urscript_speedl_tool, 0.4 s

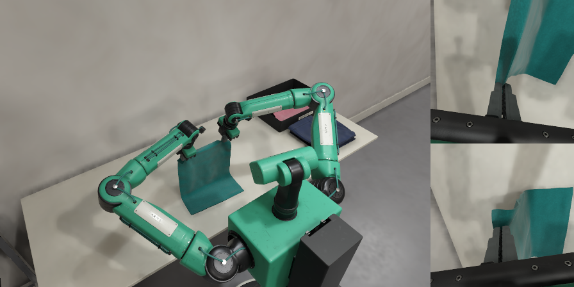R 15 932 1116, -20 94 28, 53 34 -77, 3. L -175 930 993, -20 94 29, 53 35 -77, 3. Base. Camera 2039, -2 65 76, 100 3 0

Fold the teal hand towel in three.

speedl(in_tool([0.000, -0.062, 0.118, -0.15, 0.01, 0.01]), a=5) # right
rq_move(255) # right
speedl(in_tool([0.001, -0.061, 0.118, -0.14, 0.01, 0.00]), a=5) # left
rq_move(255) # left
set_base([0.000, 0.000, 0.000])
